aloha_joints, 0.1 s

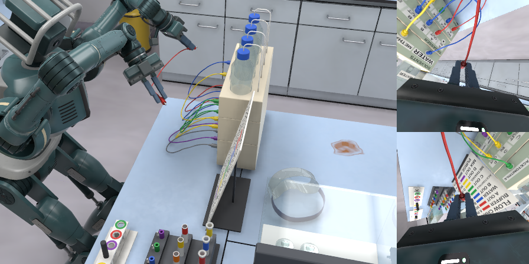R joints 139 6 -101 102 -80 95 -41, 414 -9 287, 59 -29 -75, 68 68 27, 12. L joints 147 73 -115 128 -99 95 -81, 415 350 268, 59 29 -76, -68 69 -27, 12. Torso joints 282. Base. Camera 771 -1043 1048, -18 75 -64, 97 23 0
[2.567, 1.271, -2.004, 2.241, -1.733, 1.661, -1.417, 0.11, 2.430, 0.111, -1.764, 1.784, -1.396, 1.661, -0.717, 0.11, 0.282, 0.000, 0.000, 0.000]

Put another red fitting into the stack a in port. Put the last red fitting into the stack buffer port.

[2.555, 1.380, -1.991, 2.218, -1.749, 1.541, -1.621, 0.00, 2.409, 0.105, -1.743, 1.772, -1.481, 1.561, -0.797, 0.00, 0.282, 0.000, 0.000, 0.000]
